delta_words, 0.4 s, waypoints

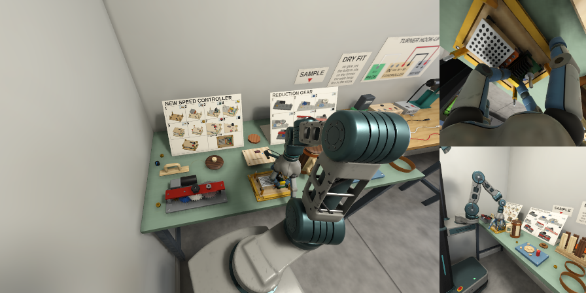R 288 654 408, 3 99 -12, 98 -1 19, 22, tips 0 -19 156, 98 0 156, 0 22 157, -97 0 156. Base. Camera 698, 0 71 70, 100 0 0

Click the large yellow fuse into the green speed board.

R left 1 up 1 tipaway 0 close 15t500524486i500500500m500458469r500500500 B500500500
